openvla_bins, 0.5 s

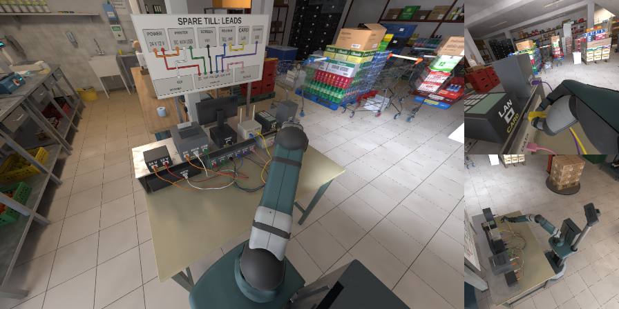R 327 -159 1037, -30 -7 95, 92 -28 27, 0, tips 14 34 124, 17 58 125, 6 39 69. Base. Head -34 42. Camera 766, 0 -74 -67

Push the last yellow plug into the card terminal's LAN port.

116 113 145 131 121 135 0 128 128 128 128 128 128 128 128 128 128 128 128 128 128
